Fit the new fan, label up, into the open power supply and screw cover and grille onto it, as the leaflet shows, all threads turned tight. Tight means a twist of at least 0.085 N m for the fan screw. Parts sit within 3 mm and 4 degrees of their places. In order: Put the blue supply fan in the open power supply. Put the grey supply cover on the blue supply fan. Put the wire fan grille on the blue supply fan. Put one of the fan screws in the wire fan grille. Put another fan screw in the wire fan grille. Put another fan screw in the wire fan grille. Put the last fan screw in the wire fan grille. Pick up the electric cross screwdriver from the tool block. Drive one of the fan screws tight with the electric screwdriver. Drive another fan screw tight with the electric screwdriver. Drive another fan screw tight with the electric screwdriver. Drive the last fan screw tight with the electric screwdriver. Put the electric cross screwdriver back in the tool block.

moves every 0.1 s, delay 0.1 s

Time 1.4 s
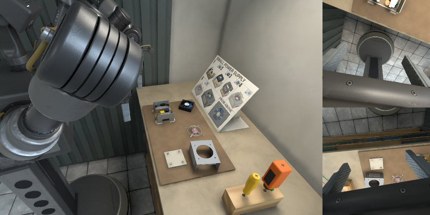C539 R470600366500600500465500594110e480529303 L470617441500600499535499406110e417515466

hold
R500498500 L500498500
R500493500e500493500 L500493500e500493500
R500485500e500485500 L500485500e500485500
R499479500e500479500 L500479500e500479500
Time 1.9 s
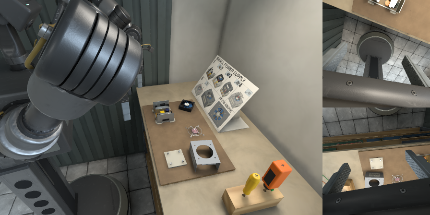C539 R470598366500600500465500594110e480528303 L470615441500600499535499406110e417514466

R499474500e498477500 L499475500e498477500
R500474500e498477500 L499474500e498477500
R500476500e499477500 L500475500e498478500
R500478500e500479500 L500478500e500479500
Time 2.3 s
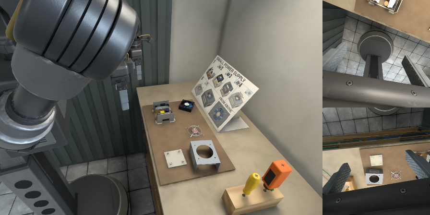C539 R470587366500600500465500594110e479519303 L470604441500600499535499406110e416504466

R500480500e501479501 L500481500e501479500
R500480500e501479500 L500480500e501479500
R500479500e500478500 L500479500e501478500
R499477500e499478500 L500477500e500478500
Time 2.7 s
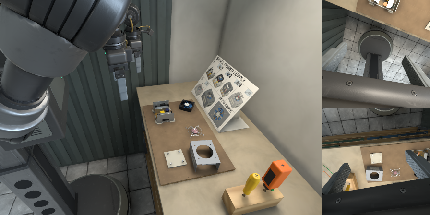C539 R470579366500600500465500594110e479510303 L470596441500600499535499406110e416495466

R499478500e500478500 L500478500e500478500
R500479500e500478500 L500478500e500478500
R500481500e501479500 L499480500e501479500
R500484500e503481501 L500484500e503480500
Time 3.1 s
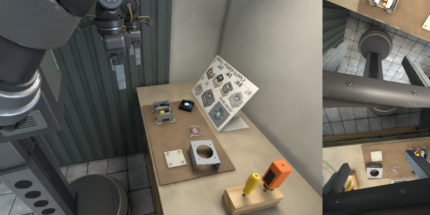C539 R470569366500600500465500594110e479501303 L470586441500600499535499406110e416486466

R500490500e503488501 L500491500e504487500
hold
hold
hold
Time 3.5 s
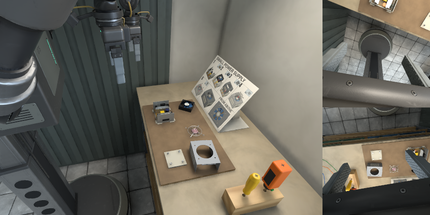C539 R470566366500600500465500594110e480495303 L470583441500600499535499406110e417480466

hold
hold
B504500503
B515500512
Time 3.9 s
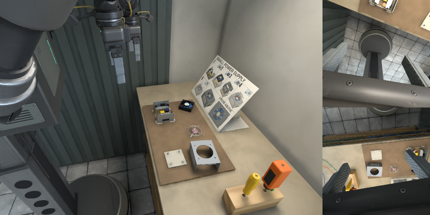C539 R470566366500600500465500594110e480495303 L470583441500600499535499406110e417480466

B530501525
R505502504 B545501537
B554502543
B557502545
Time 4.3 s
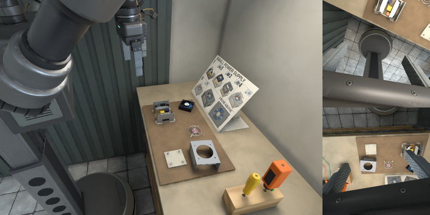C539 R483566379501600501457500590110e495495315 L477582453500600500543500409110e422480473

L501501503 B553502543
B545502536
B532501526
R494497496 B516500512
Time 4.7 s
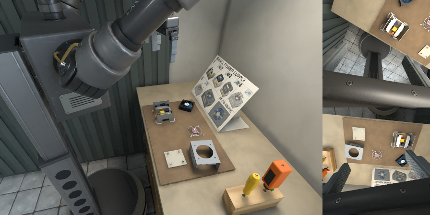C539 R503567402500600500447500585110e523495340 L489584476499600499553499415110e430481488

L497498495
hold
hold
R500500500
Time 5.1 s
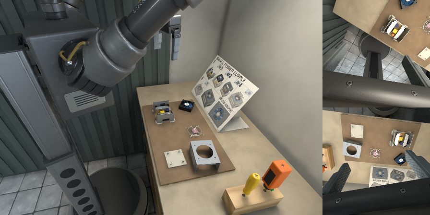C539 R504566403500600500446500584110e527495344 L489583476500600499554499416110e431481490

hold
hold
hold
hold
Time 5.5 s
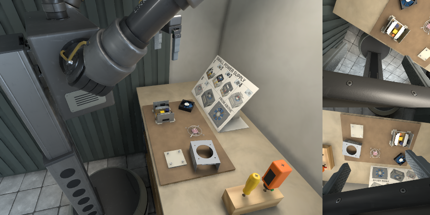C539 R504566404500600500446500584110e527495344 L489583477500600499554499416110e431481490

R501504502500504500500e498498502 L493491493500502500500e494497503
R504510508500509500500e497496505 L487483489500504500500e486495507
R507516513500513500500e497496509 L481475485500506500500e480493509
R508520516500517500500e500499514 L477469481500507500500e475490505
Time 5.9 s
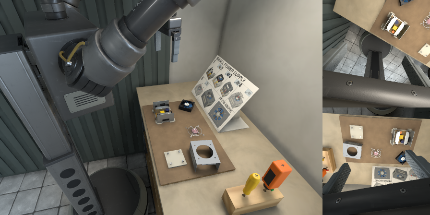C539 R505569405500600500453500588110e527494345 L485579473500600499551499414110e429479491

R510524519500521500500e506505521 L473462476500508500500e472489503
R512528521500525500500e511512526 L471460473500509501500e470487498
R514533524500528500500 L471460472500509501500
R516537528501531500500 L471459472500509501500
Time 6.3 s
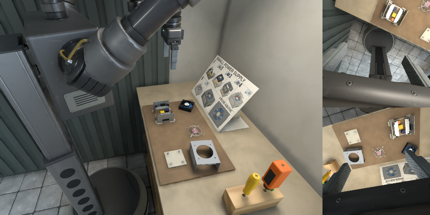C539 R510580414500600500484500599110e529496354 L474563463500600499540499408110e417475493

R517539530501532500500 L471460474500509501500
R517539530500533499500 L471461475499509501500
R517540530500534499500 L474463476499508501500e475494494
R517540530500534499500 L478469479500507500500e483496495
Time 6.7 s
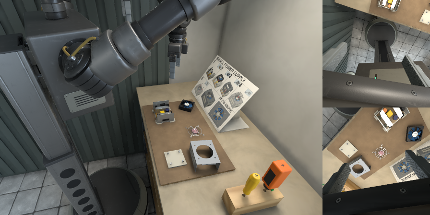C539 R517596426500600499530501595110e535507369 L462546452500600499528499404110e403469488

R517541530501534500500 L483476484500506501500
R518542530501534500500 L489483488500504501500
R518542530501533500500 L495491494
R517542530500533499495 L498498498
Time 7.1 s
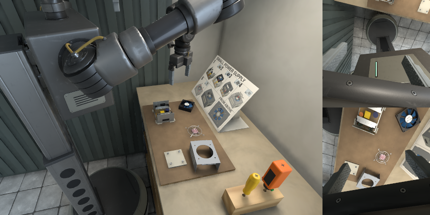C539 R524613439499600500572501570110e539521382 L456537446500600500521500402110e396468485

R517543531500534499500
R517544531500534499494
R516544531501533500500
R517544530501533499500
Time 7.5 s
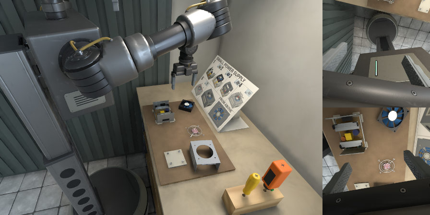C539 R531631452500600499596501528104e539536395 L456537446500600500521500402110e396468485

R517543529501533499500
R515541528501531499497
R513537525500528500500
R512533522500524500500
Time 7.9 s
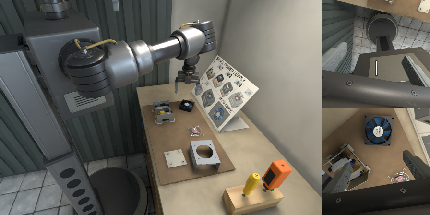C539 R537649464500600500598500483101e535553406 L456537446499600500521500402110e396468485

R509530516500518499500
R505529510501512499500
R502525505501506499500
R502519501
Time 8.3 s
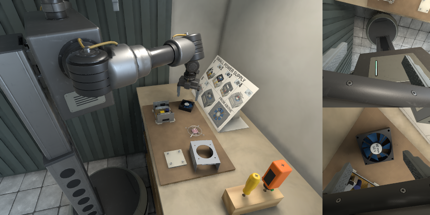C539 R540662470500600500592500460101e528566415 L456537446500600500521500402110e396468485

R500510501500500500500
R500504500
hold
hold
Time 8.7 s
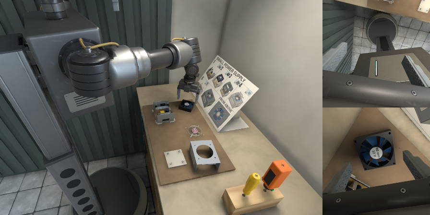C539 R541666470500600500591500460101e526570417 L456537446499600500521500402110e396468485

R501507501500500500496
R501515502500500500495
R501521502
R501522502
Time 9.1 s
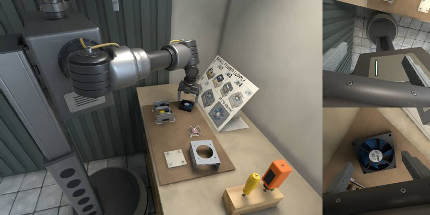C539 R541670470500600500591500460096e524572418 L456537446499600500521500402110e396468485

R500520501
R499515501
R500508500
hold
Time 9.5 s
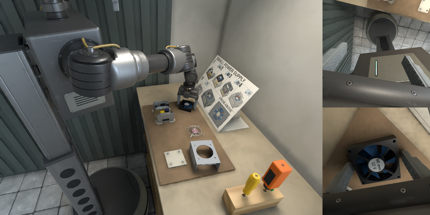C539 R541677471500600500591500460096e520579420 L456537446499600500521500402110e396468485

hold
R500500500501500500478
hold
hold
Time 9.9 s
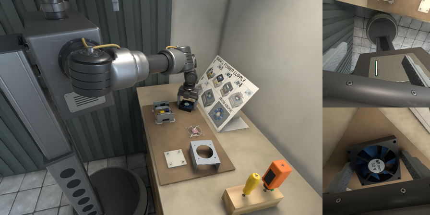C539 R541677471500600500591500460092e520579420 L456537446500600500521500402110e396468485

hold
hold
hold
R500499500500500500493
R500499500500500500504
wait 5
R500489500
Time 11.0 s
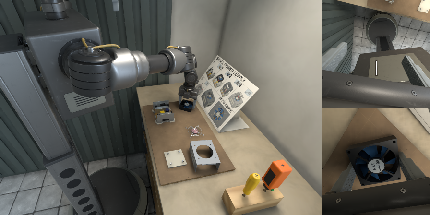C539 R541677471500600500591500460079e521579420 L456537446499600500521500402110e396468485

R500478499500499500500
R499472498500497500500
R495472497499494500500
R492478495499489500500
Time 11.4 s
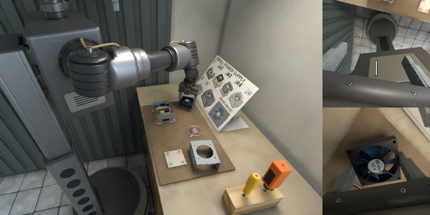C539 R541669470500600500593500462079e524573417 L456537446499600500521500402110e396468485

R489486493500484501500
R488490493500481501500
R488491493500480500500e507484493
R488492492500481500500e506483494
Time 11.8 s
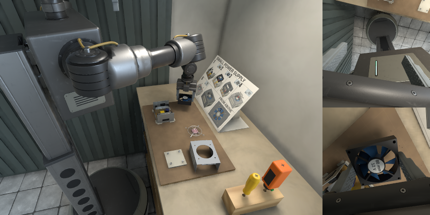C539 R536663468500600500599500485079e529566414 L456537446499600500521500402110e396468485

R488492492500481500500
R489492493500482500500
R490493494500484500500
R492495495500488501500
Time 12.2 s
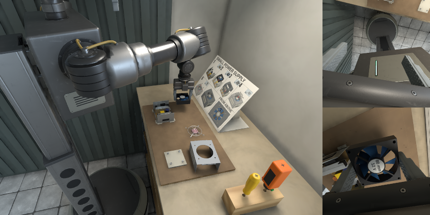C539 R532659465500600500599499512079e531559411 L456537446500600500521500402110e396468485

R495496496500492501500
R497498498500496500500
hold
hold
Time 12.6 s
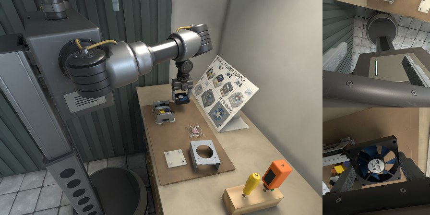C539 R530658463500600500597500522079e532557410 L456537446499600500521500402110e396468485

hold
R491499496
R482499491
R472499486500499500500
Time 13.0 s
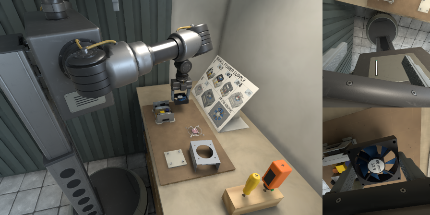C539 R527658463500600500597500522079e532557410 L456537446499600500521500402110e396468485

R466500482
R460500480
R458501480
R466505484
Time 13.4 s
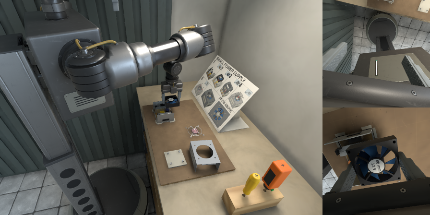C539 R513658455500600501597499523079e534557407 L456537446499600500521500402110e396468485

R477511489
R489514494
R496515498
R499512500
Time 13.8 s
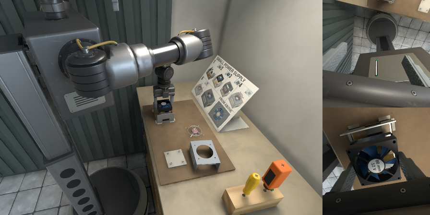C539 R504663451500600500597500523079e534560408 L456537446500600500521500402110e396468485

R500509500
R500508500
R500508500500500500500
R501508500
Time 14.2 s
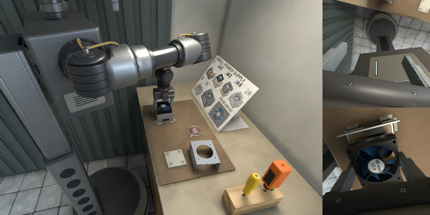C539 R504667451500600500597500523079e533563409 L455537446500600500521500402110e396468485

hold
hold
hold
R501499500500500500513
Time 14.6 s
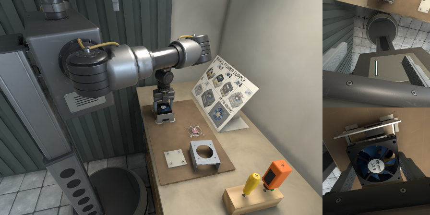C539 R504668451500600500597500523079e533565409 L456537446499600500521500402110e396468485

hold
hold
R500500500
R499500500
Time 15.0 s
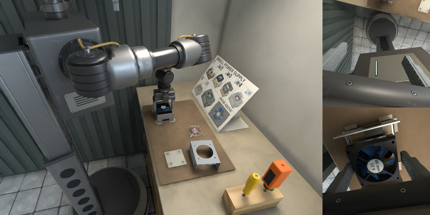C539 R505668451499600500597501523092e533565408 L456537446499600500521500402110e396468485

hold
hold
hold
R500489500
R500477500
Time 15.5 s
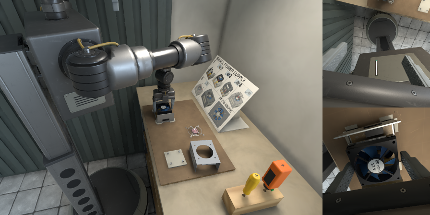C539 R504668451500600500597500523092e533565409 L456537446499600500521500402110e396468485

R501466498
R503462494500500500503
R511469481500501500500e512472480
R520483467500502500504
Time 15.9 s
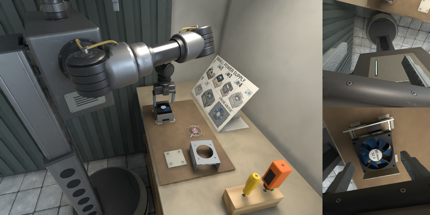C539 R505655450500600500597500523092e535556406 L456537446499600500521500402110e396468485

R526494456499502500500
R528498452500502500503
R529500452500502500500
R528500452500503500500
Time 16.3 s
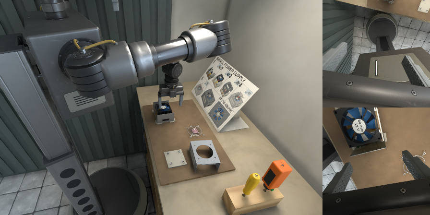C539 R515651434500600501598500520099e544550390 L456537446499600500521500402110e396468485

R528500452499503500500
R528500451499502500505e511495446
R529500451500502500500e507495445
R528500452500503500500e504498444
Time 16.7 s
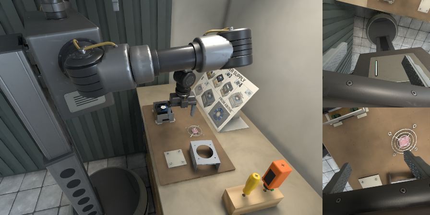C539 R527651413500600500599500517104e550549367 L456537446500600500521500402110e396468485

R528500451e501498443
R528500451500502500504e497503442
R528500452500503500500e494505442
R527501454499503500500e491509448
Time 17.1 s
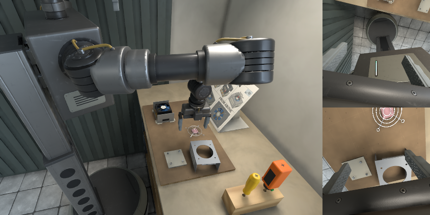C539 R539651393500600501599500514108e551549342 L456537446500600500521500402110e396467485

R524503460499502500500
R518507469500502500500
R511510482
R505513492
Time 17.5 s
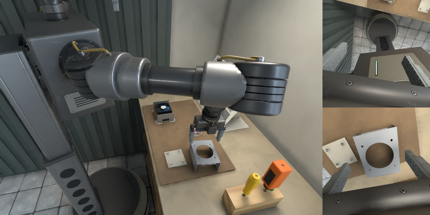C539 R549652376499600501599500510108e548552324 L456537446500600500521500402110e395468485

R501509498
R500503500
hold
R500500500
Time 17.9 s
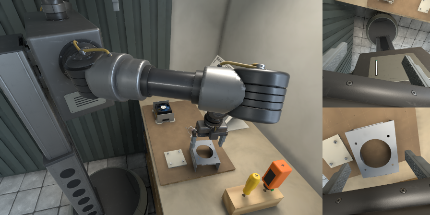C539 R551656374500600500600500510108e547554322 L456537446499600500521500402110e396468485

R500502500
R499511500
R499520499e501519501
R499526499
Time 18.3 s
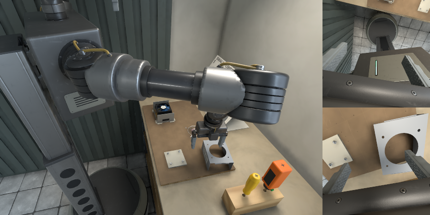C539 R550658374500600500600500510108e548556323 L456537446500600500521500402110e396468485

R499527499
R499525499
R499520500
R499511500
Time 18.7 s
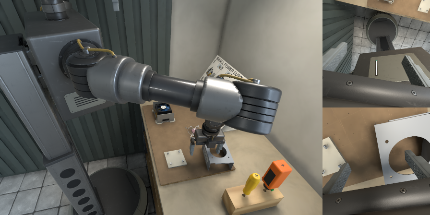C539 R550669374500600500600500510108e548564324 L456537446499600500521500402110e396468485

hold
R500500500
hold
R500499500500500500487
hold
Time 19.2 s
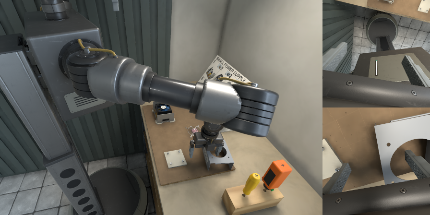C539 R550672374500600500600500510108e548566324 L456537446499600500521500402110e396468485

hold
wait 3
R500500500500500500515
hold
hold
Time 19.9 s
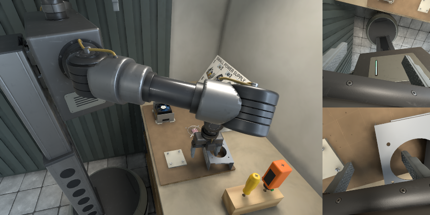C539 R550671374500600500600500510095e548565324 L456537446499600500521500402110e396468485

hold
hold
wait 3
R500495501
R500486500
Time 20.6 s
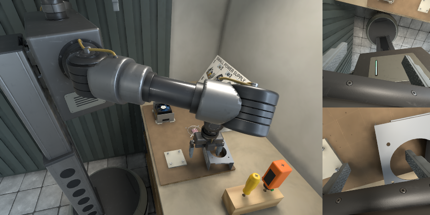C539 R550671374500600500600500510110e548565324 L456537446499600500521500402110e396468485

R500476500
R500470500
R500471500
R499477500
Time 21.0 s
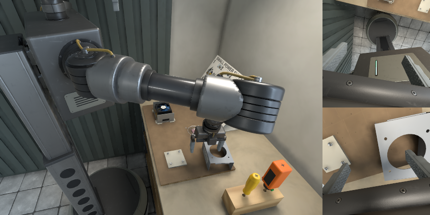C539 R550661374500600501600500510110e547561322 L456537446499600500521500402110e396468485

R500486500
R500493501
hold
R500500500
